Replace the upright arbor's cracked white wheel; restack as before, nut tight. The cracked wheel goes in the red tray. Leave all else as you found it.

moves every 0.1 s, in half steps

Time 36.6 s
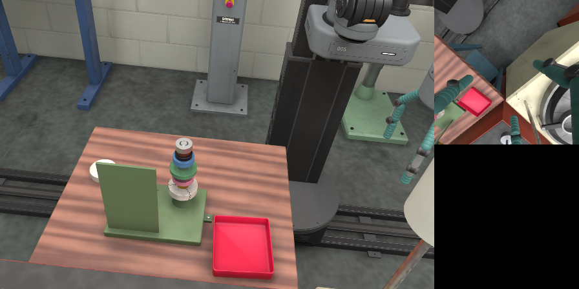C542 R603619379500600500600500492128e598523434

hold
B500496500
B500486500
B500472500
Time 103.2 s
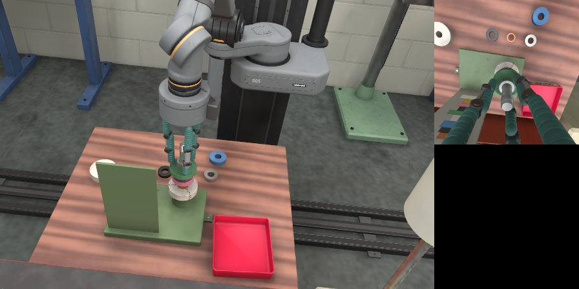C542 R490652404500600500568500573037e503558458

R500502500500500500500
hold
hold
hold
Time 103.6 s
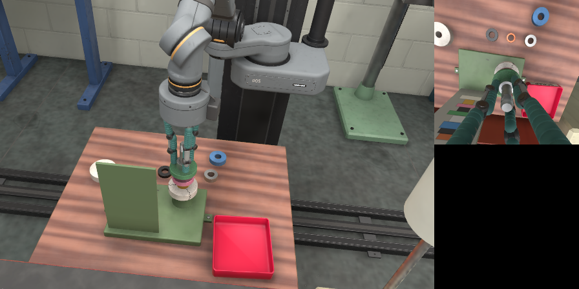C542 R491652404500600500568500573028e503558458

R500500500500500500492
hold
hold
R500476500
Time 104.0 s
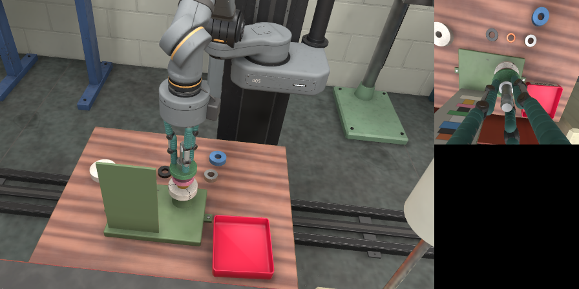C542 R491652404500600500568500573028e503558458

R500448500
R500422500
R503406500500500500504
R513410506
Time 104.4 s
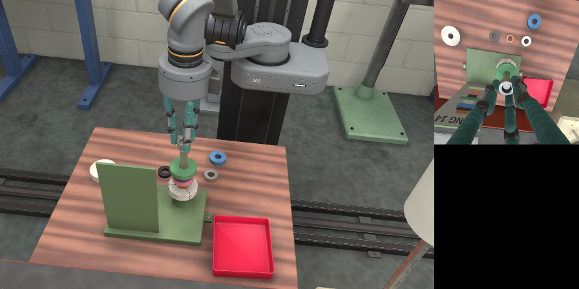C542 R491636404500600499568500573028e504554461

R527428517
R552464534
R571500548
R577528554
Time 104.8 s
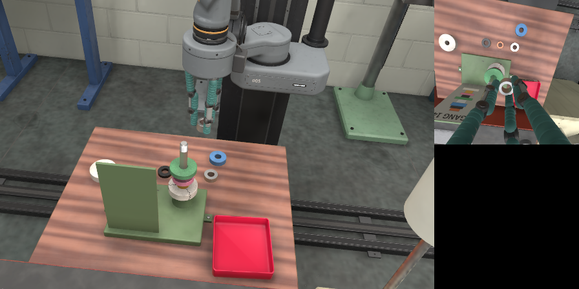C542 R503629412499600499568501573028e510549469

R572548551
R560568543
R547580534
R537588524
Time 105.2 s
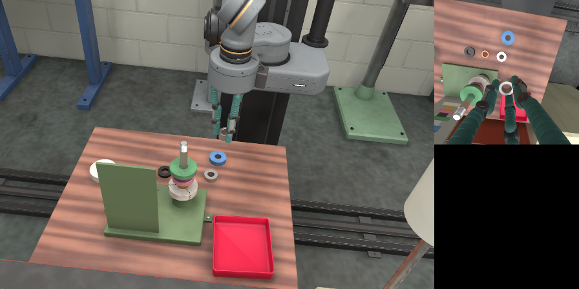C542 R514642420500600500568500573028e514547475

R529594518e504518481
R524596517
R523594519
R524594515
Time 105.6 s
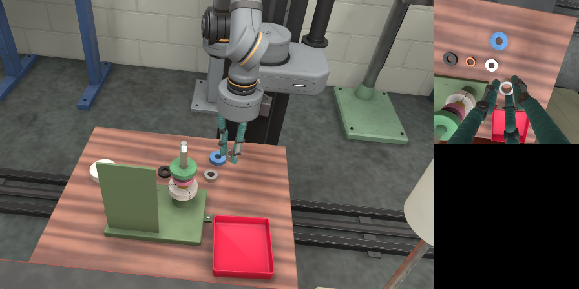C542 R521666424500600500569500573028e516551469

R522596513
R515592510
R508582506
R504558501
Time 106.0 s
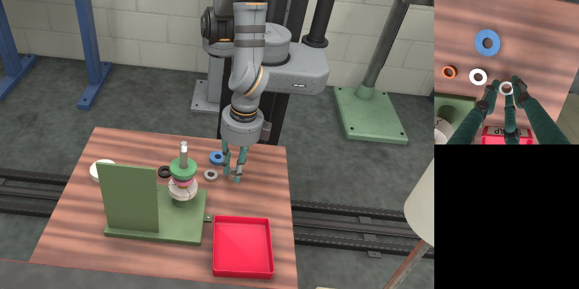C542 R524683426500600500568500573028e519560458

R500536500500500500515
R499516502
R500504500
hold
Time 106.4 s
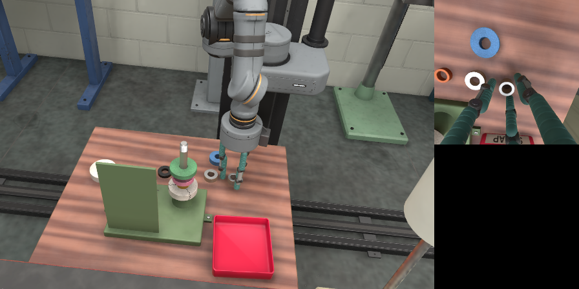C542 R524688426500600500569500573043e520563455

hold
hold
R500474500
R498444499
R495418497
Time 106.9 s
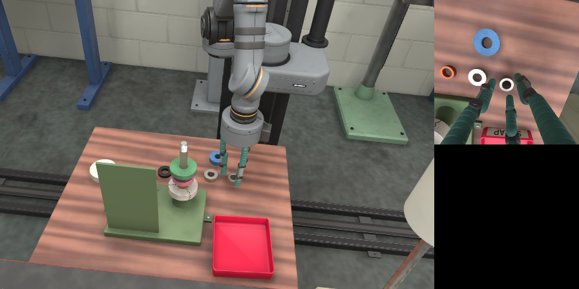C542 R524682426500600500568500573043e519559459

R489404495500500500534
R485398490
R480396486
R479398485
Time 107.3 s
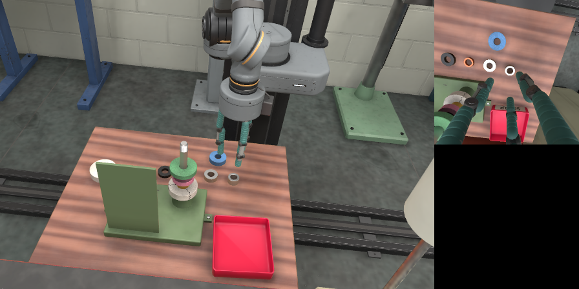C542 R521660424500600499568500573057e516550471

R476400483
R467404477
R455412470
R440428460
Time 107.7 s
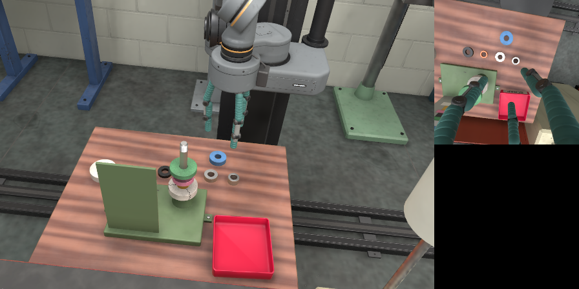C542 R515642420500600499568500573077e514547476

R428446449
R420468443
R416488443
R429522452e464532447
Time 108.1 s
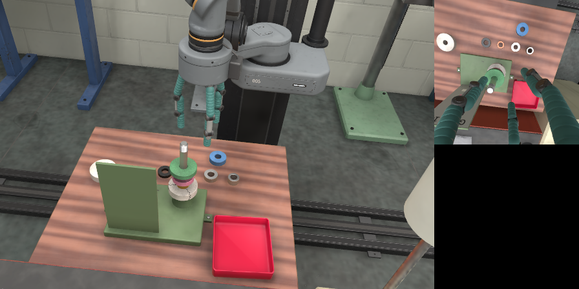C542 R497631408501600500568499573077e508551466

R450554467
R473582483
R490596493
R500586497
